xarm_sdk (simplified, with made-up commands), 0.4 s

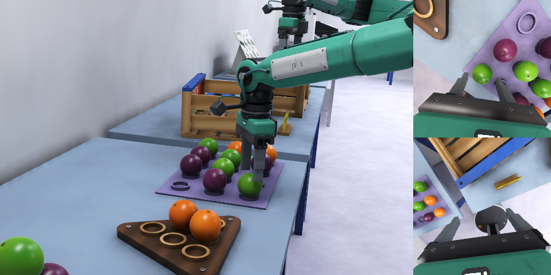R 576 52 265, 0 0 -100, 0 -100 0, 110. L 463 546 69, 0 0 -100, 70 -71 0, 65. Camera 70 1473 415, 46 -85 -27, -87 -49 4
right.set_servo_cartesian([575.5, 52.0, 265.5, 179.9, 0.1, 0.0])
right.set_gripper_position(850)
left.set_servo_cartesian([463.1, 545.7, 69.4, 180.0, 0.0, 44.8])
left.set_gripper_position(500)

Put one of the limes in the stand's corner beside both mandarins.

right.set_servo_cartesian([575.8, 52.1, 265.3, 179.9, 0.1, 0.0])
left.set_servo_cartesian([462.6, 544.9, 37.9, 179.8, 0.3, 44.8])
left.set_gripper_position(457)
